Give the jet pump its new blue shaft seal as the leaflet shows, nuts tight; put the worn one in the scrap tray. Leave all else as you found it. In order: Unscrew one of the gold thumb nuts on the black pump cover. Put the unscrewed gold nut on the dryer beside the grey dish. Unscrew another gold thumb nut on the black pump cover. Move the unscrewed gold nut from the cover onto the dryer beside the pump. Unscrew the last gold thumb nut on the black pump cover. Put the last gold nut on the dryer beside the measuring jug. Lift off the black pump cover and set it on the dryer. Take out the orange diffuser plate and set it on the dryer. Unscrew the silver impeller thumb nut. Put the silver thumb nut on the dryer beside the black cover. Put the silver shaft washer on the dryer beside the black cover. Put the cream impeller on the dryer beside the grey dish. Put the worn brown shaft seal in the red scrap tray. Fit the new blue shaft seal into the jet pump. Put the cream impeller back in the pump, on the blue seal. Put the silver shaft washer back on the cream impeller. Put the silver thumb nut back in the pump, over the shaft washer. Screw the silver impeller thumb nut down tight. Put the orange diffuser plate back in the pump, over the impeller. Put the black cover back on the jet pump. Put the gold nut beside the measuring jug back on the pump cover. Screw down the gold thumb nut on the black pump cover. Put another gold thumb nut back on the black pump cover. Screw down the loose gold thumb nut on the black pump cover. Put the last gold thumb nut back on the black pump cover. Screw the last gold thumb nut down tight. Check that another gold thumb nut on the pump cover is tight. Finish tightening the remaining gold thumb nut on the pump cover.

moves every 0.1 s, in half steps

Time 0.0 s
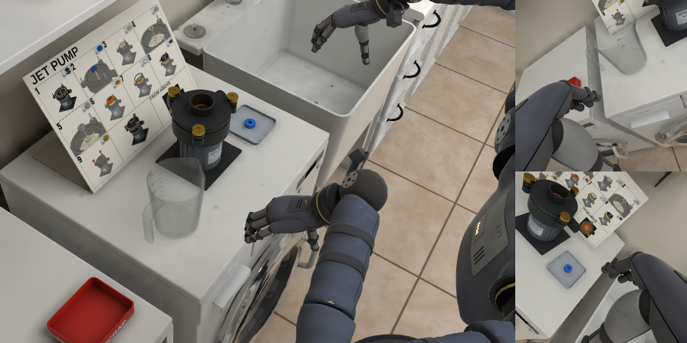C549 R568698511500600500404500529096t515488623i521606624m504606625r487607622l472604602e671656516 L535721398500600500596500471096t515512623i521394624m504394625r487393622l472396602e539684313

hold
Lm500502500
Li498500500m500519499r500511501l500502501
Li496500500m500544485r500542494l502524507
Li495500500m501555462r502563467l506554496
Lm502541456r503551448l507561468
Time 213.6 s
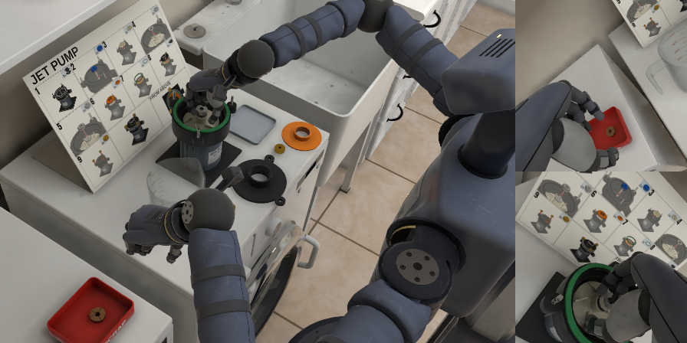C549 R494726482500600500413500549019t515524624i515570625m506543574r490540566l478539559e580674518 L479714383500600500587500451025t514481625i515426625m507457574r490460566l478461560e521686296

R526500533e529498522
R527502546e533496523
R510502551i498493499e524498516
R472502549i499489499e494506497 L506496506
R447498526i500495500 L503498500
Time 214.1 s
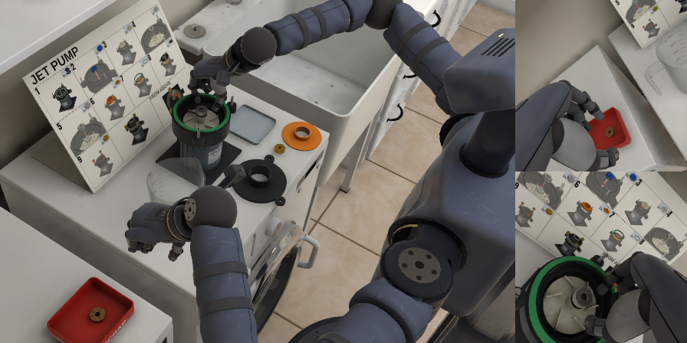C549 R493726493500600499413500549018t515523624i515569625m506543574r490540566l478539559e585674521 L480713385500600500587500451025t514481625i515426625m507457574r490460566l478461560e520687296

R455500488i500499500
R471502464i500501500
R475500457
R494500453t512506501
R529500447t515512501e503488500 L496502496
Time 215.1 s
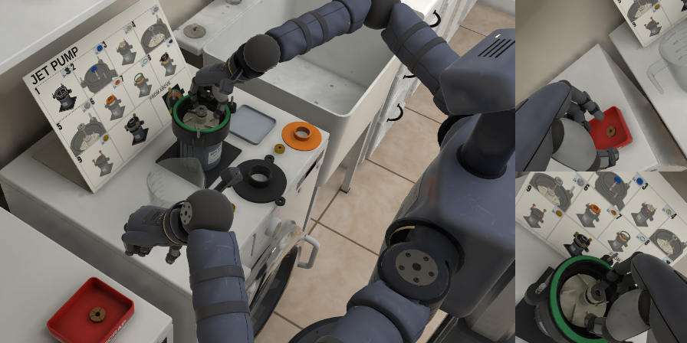C549 R496727488500600500413500549020t516525625i515576626m506543574r490540566l478539559e585673521 L479714384500600500587500451025t514481625i515426625m507457574r490460566l478461560e521686295

R471502547i499489499 L504498504
R447498526i500496500e474502481
R456500486i500499500e468496475 L497502497
R471500464i500501500e471494475
R475498457t505502500i500501500
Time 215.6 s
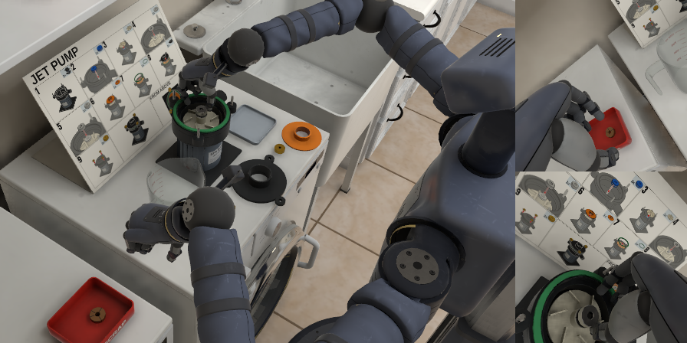C549 R488727489501600500413501549025t504517624i515569625m506543574r490540566l478539559e581674518 L480714384500600500587500451025t514481625i515426625m507457574r490460566l478461560e520687296

R493498452t512506500 L500498497
R529500447t515512500
R549502470t509510499 L496504496
R542500509t500502500
R530498537t497499500 L506498506
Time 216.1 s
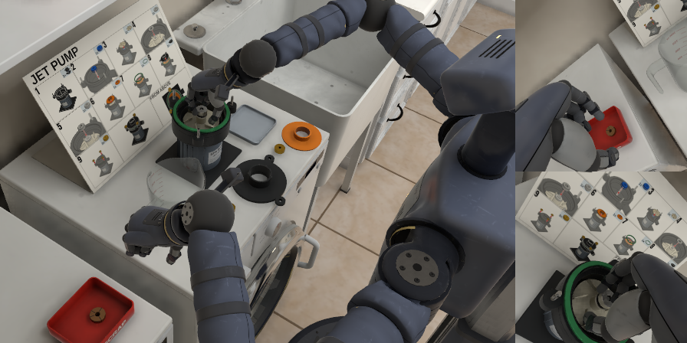C549 R494726482499600500412500548018t518526624i516574626m506543574r490540566l478539559e582673519 L479714383500600501587500451025t514481625i515426625m507457574r490460566l478461560e521687295

R529500545
R513504548t498498500i498493499e525498518
R478502543i499489498e500500500
R457498522i500495499e476502484 L503498500
R462500484i500499500e471500478 L497500497
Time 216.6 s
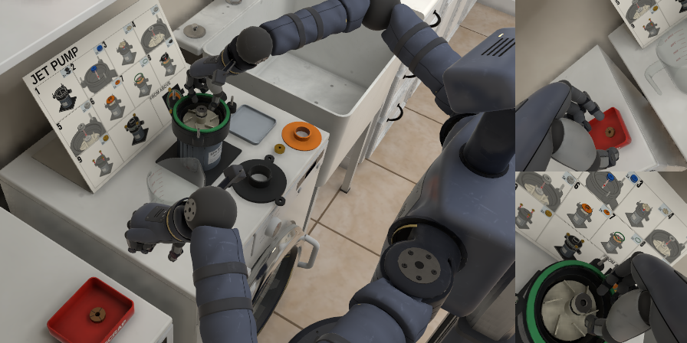C549 R491727492500600499413501549018t515523624i515569625m506543574r490540566l478539559e584674520 L480714384500600500587500451025t514481625i515426625m507457574r490460566l478461560e521686296

R473502463i500501500
R475500460t503502500i500501500
R489498463
R519498465t505508500 L499502499
R537500484t502504500
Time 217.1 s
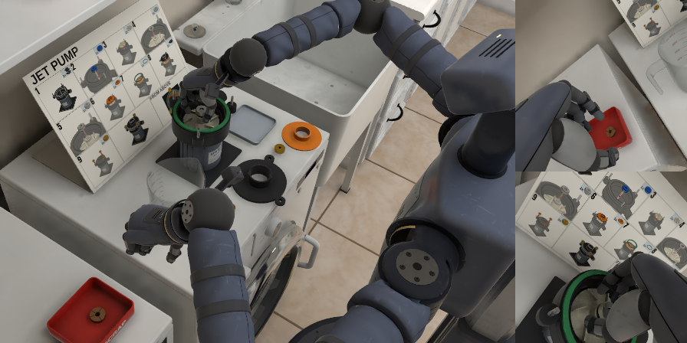C549 R490727482500600500413500549018t516524624i515570625m506543574r490540566l478539559e579674516 L479714384500600500587500451025t514481625i515426625m507457574r490460566l478461560e521687296

R534500515t500501500
R526500536t499499500 L503498503
R526502542i500499500
R512502538i500495500e524496516
R479500533i500495500
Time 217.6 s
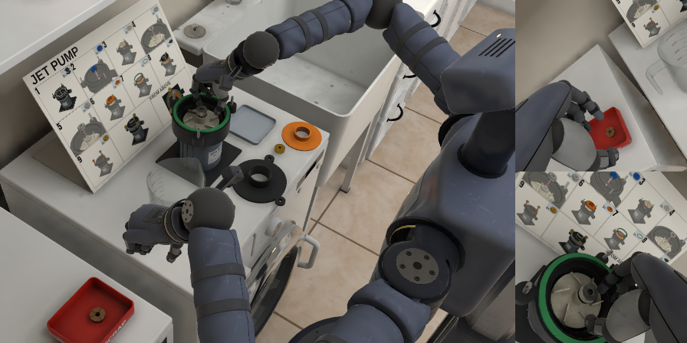C549 R495727491500600500413500549018t515524624i515570626m506543574r490540566l478539559e586674522 L479714384500600500587500451025t514481625i515426625m507457574r490460566l478461560e521687296

R461498515i500499500
R468502484 L499500499
R475500465
R475498460
R490498460t507505500
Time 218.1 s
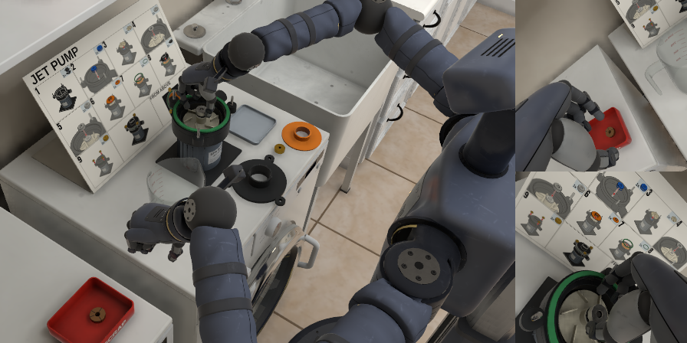C549 R489727487501600500413501549024t511518625i515570625m506543574r490540566l478539559e579674517 L480714384500600500587500451025t514481625i515426625m507457574r490460566l478461560e520687296

R519500465t507508499
R537502484t502504500e519490515
R535500516t499500500
R526498536
R525500540
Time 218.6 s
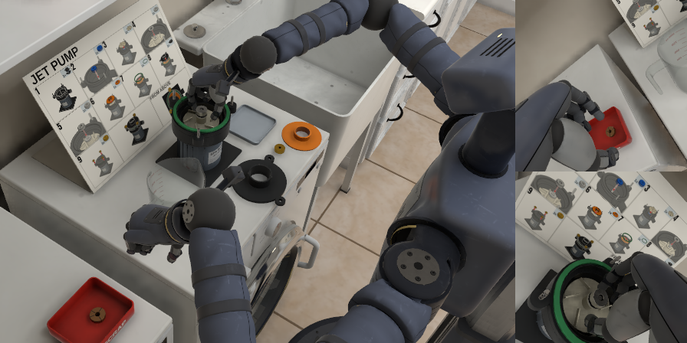C549 R495727486500600500413500549020t515524624i515575626m506543574r490540566l478539559e583673520 L479714384500600500587500451025t514481625i515426625m507457574r490460566l478461560e521686296

R510502537i499495499
R479500533i500494499
R460500516i500498500
R466502485
R477500464i500501500e472492477
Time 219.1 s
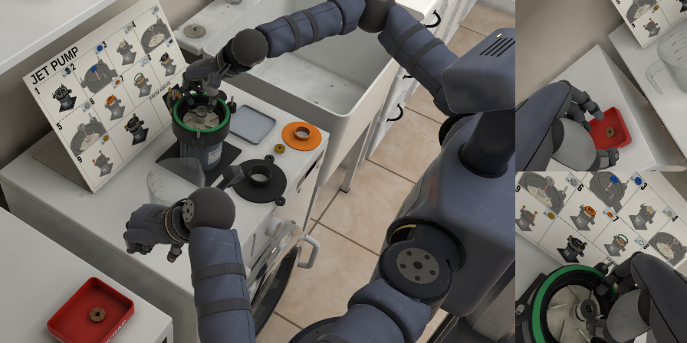C549 R490727491501600500413501549020t512522624i515569625m506543574r490540566l478539559e582675519 L479714384500600500587500451025t514481625i515426625m507457574r490460566l478461560e521686296

R477498458
R490498460t507505500
R519500465t507508499
R539500485t502504499
R532498516t500501500
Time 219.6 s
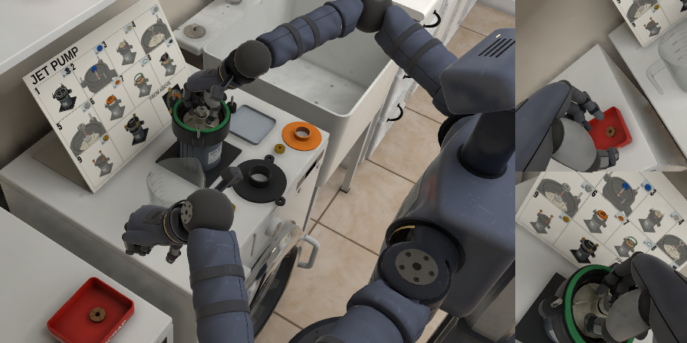C549 R493727482500600500413500549017t516525624i515570625m506543574r490540566l478539559e580673517 L479714384500600500587500451025t514481625i515426625m507457574r490460566l478461560e521686296

R526498536t499499500
R526502539
R514504526t499499500i499495499
R483502500i500494499e486496488
R468500487i500498500
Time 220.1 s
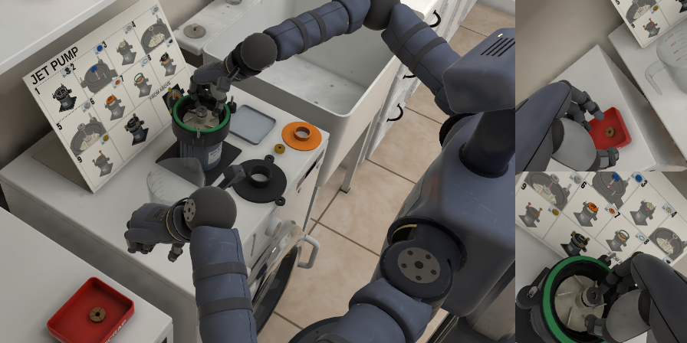C549 R493727488500600500413500549018t515524624i515569625m506543574r490540566l478539559e584674521 L480714384500600500587500451025t514481625i515426625m507457574r490460566l478461560e521687296

R478500488
hold
hold
hold
hold
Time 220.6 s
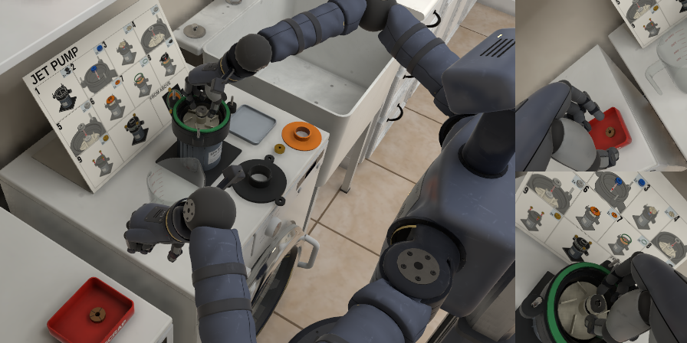C549 R492727487500600500413500549018t515524624i515570625m506543574r490540566l478539559e582674519 L480714384500600500587500451025t514481625i515426625m507457574r490460566l478461560e521687296

Rt500503500i500496500
Rt500504500
Rt500504500i500495500
Rt500504500i500495500
Rt500504500i500495500
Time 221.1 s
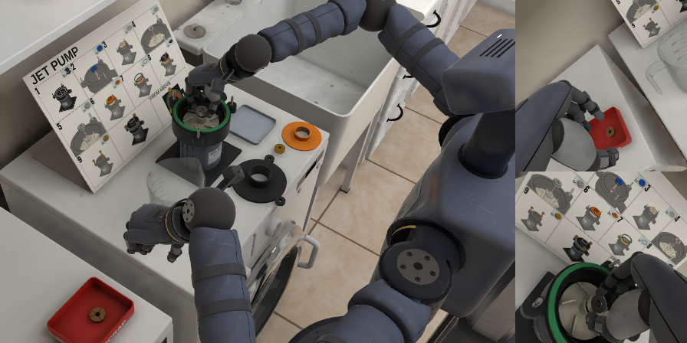C549 R492727487500600500413500549011t515528624i515565626m506543574r490540566l478539559e582674519 L480714384500600500587500451025t514481625i515426625m507457574r490460566l478461560e521687296

Rt499500500i500499500
Rt500506498i501493498m500500499r500500499
Rt501513496i502487495m500500497r500500497l501500497 L500500500
Rt502517495i503484494
Rm500500497r500500497
Ri502485495m500500497r500500497l500500498
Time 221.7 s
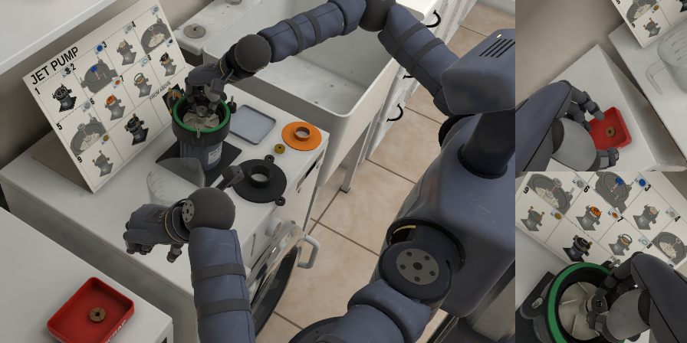C549 R492727487500600500413500549009t515529624i516563625m507543571r490540563l479539556e582674519 L479714384500600500587500451025t514481625i515426625m507457574r490460566l478461560e521687296

Rt502517495m500500497l500500498
Rm500500497r500500497l500501498
hold
Rm500500497r500501497l500501498
hold
Rm500500497r500501498l500501498
hold
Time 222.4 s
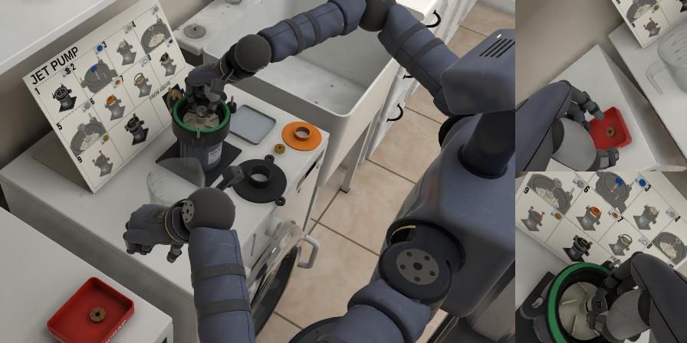C549 R492727487500600500413500549009t515529624i515563625m507544565r490541558l478541552e582674519 L479714384500600500587500451025t514481625i515426625m507457574r490460566l478461560e521687296

hold
Rm500501499r499501499l500501499
hold
hold
Rm500501499r500502499
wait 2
Rt501509497i502491497m500499502r500499501l500500501
Rt500496500i500504500m500499503r500498502l500499502
Rt498495500i501505500m500499503r500498503
Rt493497500i506503500m500500503r500499503l501499502
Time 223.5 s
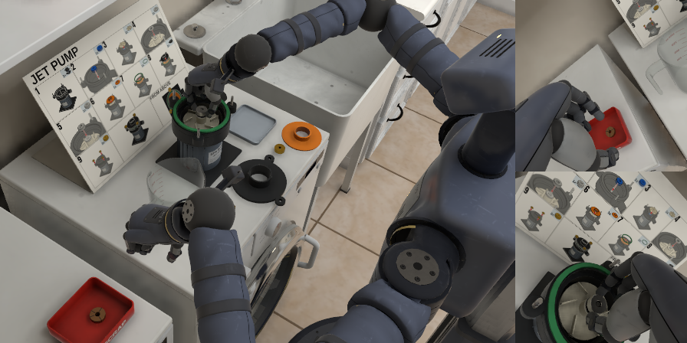C549 R492727487500600500413500549014t515526624i516566625m507544565r490541558l478542553e582674519 L479714384500600500587500451025t514481625i515426625m507457574r490460566l478461560e521687296

Rt488502500i512498500
Rt486506500i513494500m500500502r500500502l501500502
Rt491508500i509492500
Rt500510500i501490499m500500501
Rt509515499i494486496m500500501r500500501
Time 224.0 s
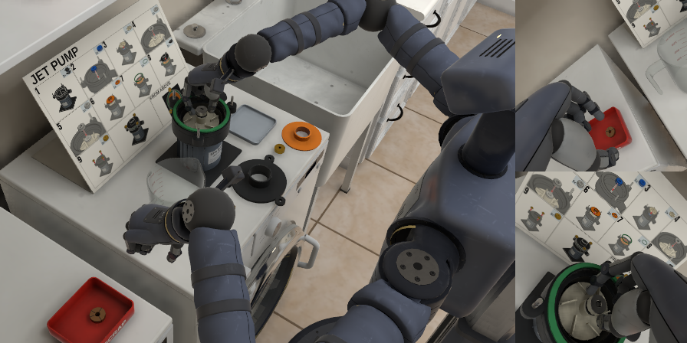C549 R492727487500600500413500549004t500533624i530558625m507544568r490541561l479541555e582674519 L479714384500600500587500451025t514481625i515426625m507457574r490460566l478461560e521687296

Rt513517497i491483494
Rt515511498i493488495m500500501l500500501
hold
Rt515511497i494488494
Rt515513496i494487494r500500501
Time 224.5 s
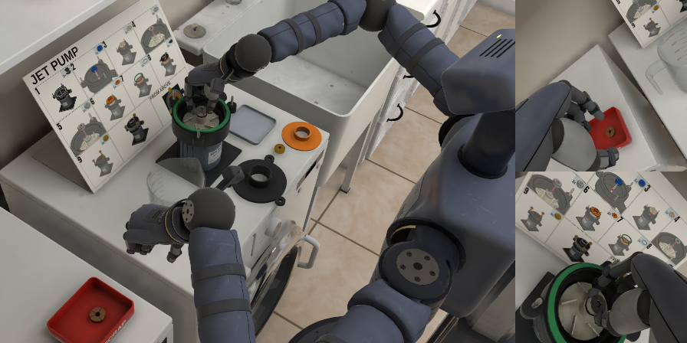C549 R492727487500600500413500549004t504533624i526558625m507544569r490541561l478541556e582674519 L479714384500600500587500451025t514481625i515426625m507457574r490460566l478461560e521687296

Rt515515495i494486493m500500501
Rt514516494i495485493
Rt513517494i495485493
hold
Rt511519494
